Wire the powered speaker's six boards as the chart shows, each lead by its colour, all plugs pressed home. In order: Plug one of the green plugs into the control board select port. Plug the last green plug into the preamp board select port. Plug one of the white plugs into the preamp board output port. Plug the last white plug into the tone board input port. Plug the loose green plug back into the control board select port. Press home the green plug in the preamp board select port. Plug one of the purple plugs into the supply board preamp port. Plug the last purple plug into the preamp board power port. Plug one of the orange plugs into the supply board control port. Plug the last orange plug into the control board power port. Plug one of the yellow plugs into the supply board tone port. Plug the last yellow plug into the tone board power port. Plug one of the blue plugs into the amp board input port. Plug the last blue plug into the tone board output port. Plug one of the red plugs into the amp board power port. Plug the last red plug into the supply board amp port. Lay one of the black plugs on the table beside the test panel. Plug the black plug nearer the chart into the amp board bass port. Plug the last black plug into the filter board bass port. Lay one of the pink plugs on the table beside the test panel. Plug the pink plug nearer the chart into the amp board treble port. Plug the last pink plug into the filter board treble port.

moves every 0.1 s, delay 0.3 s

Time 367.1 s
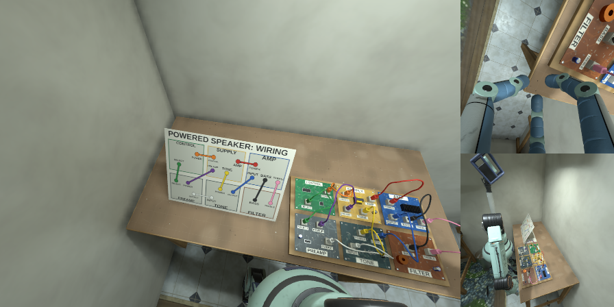C557 R676658238490598519526484595026t500479647i519510647m481510647e625532234

hold
hold
hold
hold
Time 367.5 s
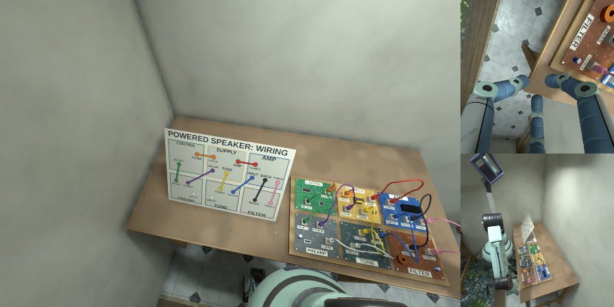C557 R676658238490598519526484595026t500479647i519510647m481510647e625532234

hold
hold
hold
hold
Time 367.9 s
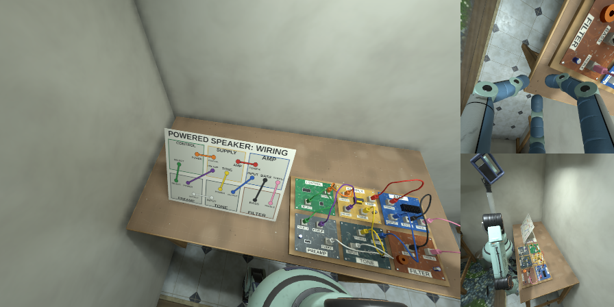C557 R676658238490598519526484595026t500479647i519510647m481510647e625532234

done
